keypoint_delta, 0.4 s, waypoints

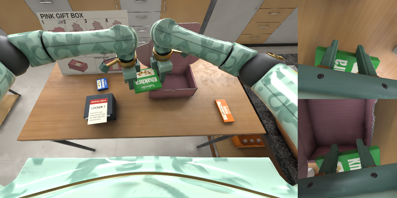R 55 426 363, 3 100 1, 26 0 -97, 36. L -83 425 326, -3 100 -1, -25 0 97, 36. Base. Head 0 60. Camera 1336, 0 87 50, 100 0 0

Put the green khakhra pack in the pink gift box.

R496499497497500495496500504 L503498501504500496502500505 B500498494 E499500
